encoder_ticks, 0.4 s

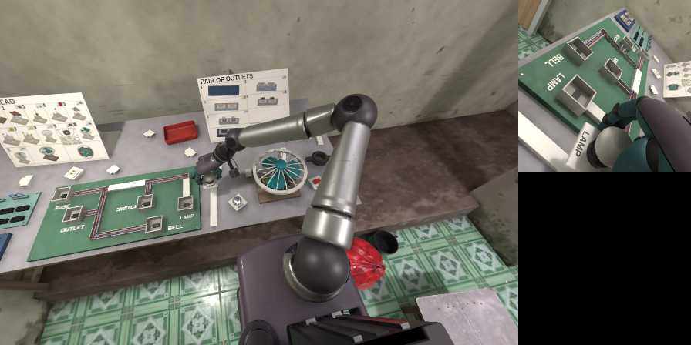R joints 30 70 66 105 -41 27 -53, 466 250 914, 8 9 -99, -6 100 8, 53, tips 15 12 124, 24 80 126, 7 81 125, -10 43 56, -22 42 51. Torso joints 734. Base. Camera 12 139 1607, 54 -11 -84, -20 -98 0
2392,2839,2801,3238,1576,2354,1442,53,15,12,124,24,80,126,7,81,125,-10,43,56,-22,42,51,734,0,0,2048

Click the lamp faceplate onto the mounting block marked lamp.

2132,2712,2636,3281,1587,2097,1655,38,16,27,122,24,72,124,6,74,124,-10,43,56,-21,42,50,734,0,0,2048
